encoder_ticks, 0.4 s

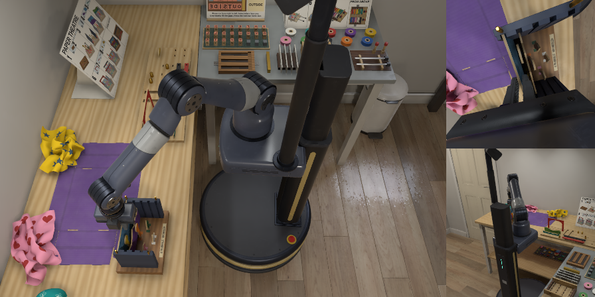R joints -47 58 59 -1 62 -45, 456 425 149, 1 0 -100, -100 -4 -1, 11. Torso joints 579. Base. Camera 104 876 1293, 4 -56 -83, -100 -7 0
1510,2705,2725,2041,2755,1536,11,579,0,0,2048

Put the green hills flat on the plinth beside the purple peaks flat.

1512,2686,2726,2041,2772,1534,11,579,0,0,2048
